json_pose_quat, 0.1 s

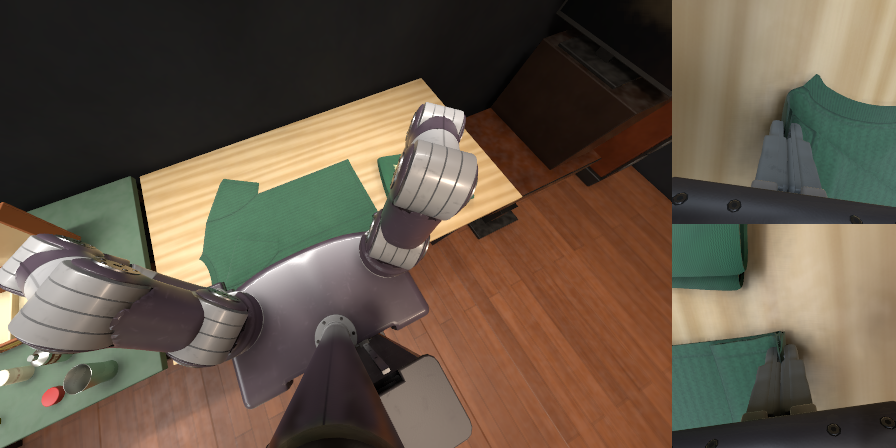R 186 -308 23, 20 -18 -96, -98 -2 -20, 4. L 184 303 23, 20 18 -96, 98 -2 20, 4. Base. Camera -9 -23 834, 32 -15 -93, -42 -91 0
{"right": {"position": [0.186, -0.308, 0.023], "rotation": [0.008, -0.701, 0.701, -0.134], "gripper": 0.004}, "left": {"position": [0.184, 0.303, 0.023], "rotation": [0.006, 0.702, 0.699, 0.134], "gripper": 0.004}, "base": [0.000, 0.000, 0.000]}

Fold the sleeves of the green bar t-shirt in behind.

{"right": {"rotation": [0.003, -0.699, 0.703, -0.134], "gripper": 0.001}, "left": {"position": [0.184, 0.304, 0.023], "rotation": [0.004, 0.702, 0.699, 0.133], "gripper": 0.002}}
